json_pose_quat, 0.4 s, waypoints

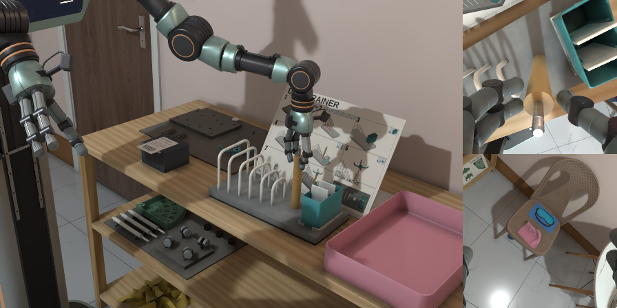R 504 -286 1231, 65 -9 -75, 41 -79 45, 126, tips 0 -75 146, 12 74 147, -12 74 147. L 589 397 957, 0 0 -100, 80 -61 0, 31, tips 0 25 145, 12 -23 146, -12 -23 147. Base. Camera 1174 -802 1606, -50 75 -43, 83 56 1
{"right": {"position": [0.504, -0.286, 1.231], "rotation": [0.153, 0.892, 0.285, 0.315], "gripper": 0.126, "thumb": [0.000, -0.075, 0.146], "index": [0.012, 0.074, 0.147], "middle": [-0.012, 0.074, 0.147]}, "left": {"position": [0.589, 0.397, 0.957], "rotation": [0.001, -0.896, -0.444, 0.000], "gripper": 0.031, "thumb": [0.000, 0.025, 0.145], "index": [0.012, -0.023, 0.146], "middle": [-0.012, -0.023, 0.147]}, "base": [0.000, 0.000, 0.000]}

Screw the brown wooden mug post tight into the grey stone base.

{"left": {"position": [0.588, 0.396, 0.957], "rotation": [0.001, -0.892, -0.453, 0.001], "gripper": 0.022, "thumb": [0.000, 0.020, 0.145], "index": [0.012, -0.019, 0.146], "middle": [-0.012, -0.017, 0.147]}}
